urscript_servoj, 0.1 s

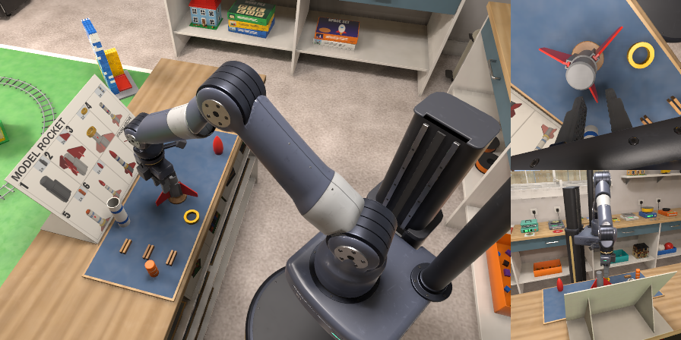R joints 71 56 68 0 55 -77, 238 -519 116, 0 0 -100, -11 99 0, 28. Torso joints 553. Base. Camera 445 115 970, -41 -46 -79, -75 67 0
servoj([1.2398, 0.9821, 1.1903, -0.0014, 0.9632, -1.3507])
rq_move(190)
set_torso([0.553])
set_base([0.000, 0.000, 0.0000])

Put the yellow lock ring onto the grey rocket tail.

servoj([1.2358, 0.8873, 1.3515, -0.0064, 0.9052, -1.5615])
rq_move(98)
